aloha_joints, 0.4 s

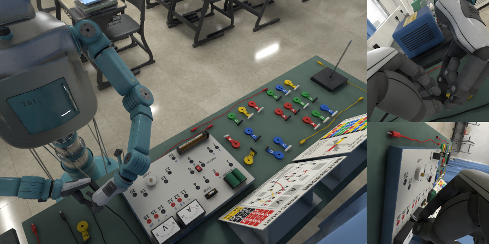R joints 30 25 -48 100 57 -40 -90, 490 1 130, 76 29 -58, -35 94 0, 1, tips 16 34 125, 16 57 126, 6 44 67. L joints 55 15 -50 65 86 -68 -46, 508 7 144, -16 -22 -96, -22 96 -19, 6, tips 15 -35 124, 24 -55 126, 6 -56 125. Torso joints 379. Base. Camera 963 14 1026, -52 38 -77, 59 81 1
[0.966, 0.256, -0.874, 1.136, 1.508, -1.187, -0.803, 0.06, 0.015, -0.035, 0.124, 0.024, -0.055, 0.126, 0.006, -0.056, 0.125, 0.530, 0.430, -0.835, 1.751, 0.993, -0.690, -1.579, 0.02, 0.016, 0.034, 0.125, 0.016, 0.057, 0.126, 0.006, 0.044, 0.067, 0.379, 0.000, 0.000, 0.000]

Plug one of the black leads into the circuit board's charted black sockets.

[0.966, 0.257, -0.873, 1.137, 1.509, -1.186, -0.803, 0.00, 0.016, -0.045, 0.122, 0.023, -0.050, 0.124, 0.006, -0.051, 0.123, 0.530, 0.430, -0.835, 1.751, 0.992, -0.691, -1.579, 0.01, 0.016, 0.040, 0.123, 0.017, 0.051, 0.124, 0.006, 0.044, 0.068, 0.379, 0.000, 0.000, 0.000]
